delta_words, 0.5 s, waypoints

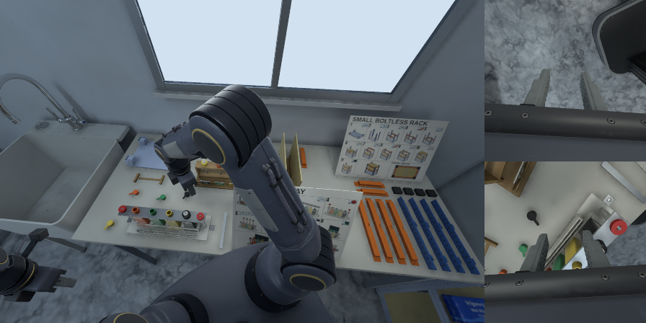R -197 608 350, 0 100 0, 57 0 -82, 46. L -500 615 53, 0 100 0, 100 0 -9, 40. Base. Head -25 52. Camera 798, 0 79 61, 100 0 0

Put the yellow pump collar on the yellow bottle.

R right 14 down 7 away 103 ccw 42 L near 1 B500500500 E501500
